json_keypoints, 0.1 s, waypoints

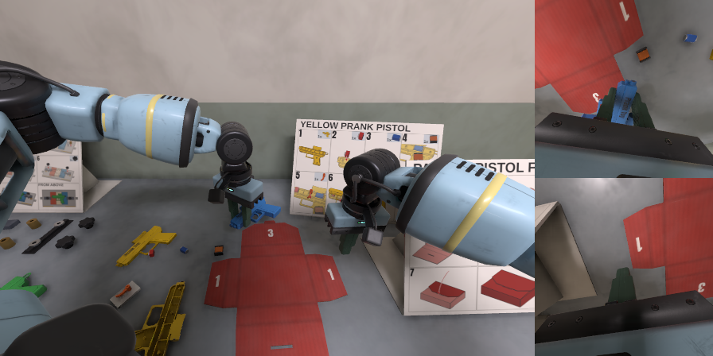R 569 30 850, -1 1 -100, -55 83 1, 0. L 507 283 876, 0 0 -100, 5 100 0, 28. Base. Camera 223 44 1229, 74 41 -53, 49 -87 0
{"right": {"points": [569.4, 29.1, 970.1, 574.3, 21.4, 850.0, 563.3, 38.1, 850.2]}, "left": {"points": [507.5, 282.1, 995.8, 508.4, 306.6, 875.9, 506.1, 258.8, 875.7]}, "base": [0.0, 0.0, 0.000]}

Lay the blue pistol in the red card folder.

{"right": {"points": [568.5, 29.8, 970.5, 573.7, 22.0, 850.5, 562.5, 38.7, 850.6]}, "left": {"points": [499.2, 266.0, 995.8, 504.6, 284.7, 875.9, 493.6, 248.4, 875.7]}, "base": [0.1, 0.2, 0.000]}
